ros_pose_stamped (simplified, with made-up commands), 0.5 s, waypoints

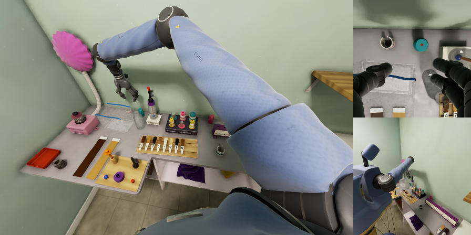R 974 68 227, 13 -8 -99, -52 -85 1, 68, tips 0 -46 177, 15 44 178, -15 44 178. Head -19 44. Camera 136 -30 755, 67 -23 -70, -33 -95 0
pose: {position: {x: 0.9738, y: 0.0685, z: 0.2268}, orientation: {x: 0.960, y: -0.270, z: 0.072, w: 0.023}}
gripper: {position: 0.0679}
thumb: {thumb_x: 0.0000, thumb_y: -0.0459, thumb_z: 0.1768}
index: {index_x: 0.0152, index_y: 0.0445, index_z: 0.1779}
middle: {middle_x: -0.0152, middle_y: 0.0445, middle_z: 0.1783}
head: {pan: -0.333, tilt: 0.770}

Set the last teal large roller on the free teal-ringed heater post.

pose: {position: {x: 0.9968, y: 0.0197, z: 0.1305}, orientation: {x: 0.933, y: -0.325, z: 0.147, w: 0.055}}
gripper: {position: 0.0682}
thumb: {thumb_x: 0.0000, thumb_y: -0.0461, thumb_z: 0.1768}
index: {index_x: 0.0152, index_y: 0.0446, index_z: 0.1779}
middle: {middle_x: -0.0152, middle_y: 0.0449, middle_z: 0.1783}
